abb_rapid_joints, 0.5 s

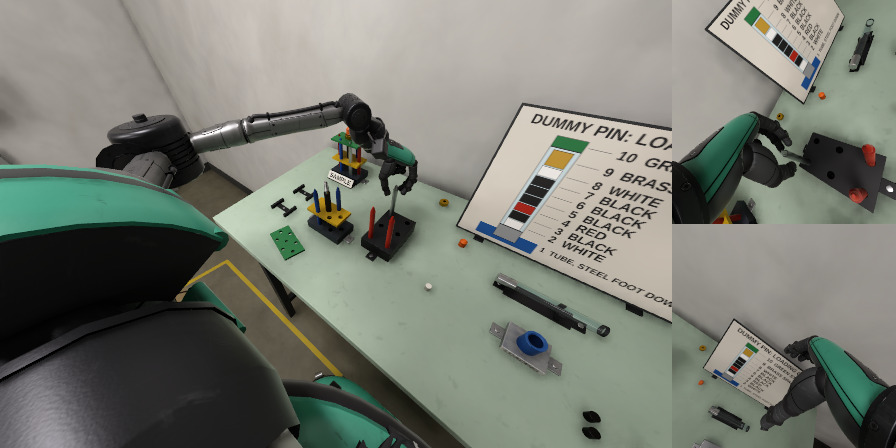R joints 123 25 -78 72 -100 96 -134, 564 -88 1314, 0 0 -100, 100 0 0, 96, tips 15 -12 123, 21 106 124, 4 106 125, -13 107 122, -28 104 102. L joints 79 66 -76 103 86 -54 -4, 530 228 978, 0 0 -100, -77 64 0, 23, tips 15 -28 124, 24 -66 125, 7 -66 125, -10 -41 66, -21 -39 60. Torso joints 283. Base. Head 39 43. Camera 101 52 1338, 51 45 -73, 62 -78 -5
T_ROB_R: MoveAbsJ [122.8,24.8,-77.7,72.0,-100.4,95.5,-134.2], vmax, fine, tool0;
T_ROB_R: g_MoveTo 96.0;
T_ROB_R: Set_thumb [14.9,-12.0,123.1];
T_ROB_R: Set_index [21.1,105.6,124.2];
T_ROB_R: Set_middle [3.9,106.3,125.3];
T_ROB_R: Set_ring [-12.5,106.7,121.6];
T_ROB_R: Set_little [-28.1,104.4,102.2];
T_ROB_L: MoveAbsJ [78.9,65.9,-76.0,102.8,86.3,-53.7,-4.4], vmax, fine, tool0;
T_ROB_L: g_MoveTo 23.2;
T_ROB_L: Set_thumb [15.1,-27.7,124.4];
T_ROB_L: Set_index [24.2,-65.8,125.0];
T_ROB_L: Set_middle [6.5,-66.1,125.3];
T_ROB_L: Set_ring [-10.1,-40.7,66.4];
T_ROB_L: Set_little [-21.4,-38.9,59.8];
Set_torso [283.4];
Set_base [0.0,0.0,0.0];
Set_head [38.7,43.3];

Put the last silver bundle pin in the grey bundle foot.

T_ROB_L: MoveAbsJ [78.9,66.0,-76.0,102.8,86.3,-53.7,-4.4], vmax, fine, tool0;
T_ROB_L: g_MoveTo 10.7;
T_ROB_L: Set_thumb [15.2,-35.6,124.5];
T_ROB_L: Set_index [24.2,-60.4,125.0];
T_ROB_L: Set_middle [6.6,-58.9,125.4];
T_ROB_L: Set_ring [-10.2,-40.6,65.8];
T_ROB_L: Set_little [-21.2,-38.9,59.9];
Set_base [0.2,0.0,0.0];
